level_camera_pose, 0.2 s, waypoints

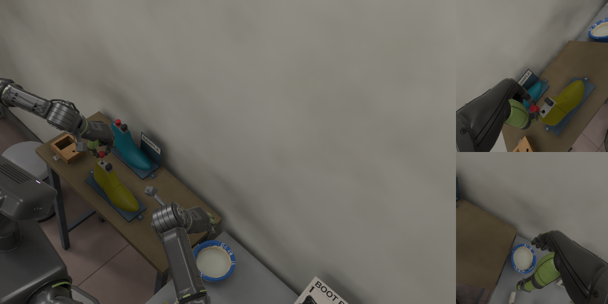R 106 1230 686, -1 100 0, 77 1 64, 86, tips 15 -4 124, 21 97 126, 3 97 126, -12 98 122, -28 98 106. L -177 1254 948, 0 100 0, -88 0 -48, 5, tips 15 -32 124, 16 -59 126, 7 -45 63, -10 -43 56, -22 -42 51. Camera 1419, 14 77 62, 98 -17 0
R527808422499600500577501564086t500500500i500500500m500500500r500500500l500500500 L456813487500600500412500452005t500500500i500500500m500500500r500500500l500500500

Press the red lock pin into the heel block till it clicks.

R526808422499600499577501564087 L456814487500600499412500452000t501485496i502515494m500500501
